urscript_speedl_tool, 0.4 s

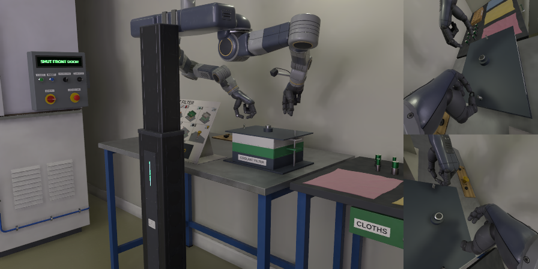R 372 182 1586, 0 100 0, -2 0 100, 52, tips 15 13 124, 23 80 126, 7 80 125, -10 41 66, -22 40 59. L 198 228 1698, 0 100 0, -98 0 22, 3, tips 18 -33 107, 19 -59 108, 6 -44 68, -10 -42 60, -21 -41 55. Base. Camera 1270, 0 17 99, 100 1 0

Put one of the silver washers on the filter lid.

speedl(in_tool([0.000, 0.000, 0.000, 0.00, 0.00, 0.00]), a=5) # right
rq_move(116) # right
set_thumb([0.000, 0.000, 0.000]) # right
set_index([0.000, 0.000, 0.000]) # right
set_middle([0.000, 0.000, 0.000]) # right
set_ring([0.000, 0.000, 0.000]) # right
set_little([0.000, 0.000, 0.000]) # right
speedl(in_tool([0.006, 0.003, 0.028, 0.00, 0.00, 0.00]), a=5) # left
rq_move(255) # left
set_thumb([0.000, 0.000, 0.000]) # left
set_index([0.000, 0.000, 0.000]) # left
set_middle([0.000, 0.000, 0.000]) # left
set_ring([0.000, 0.000, 0.000]) # left
set_little([0.000, 0.000, 0.000]) # left
set_base([0.000, 0.000, 0.000])
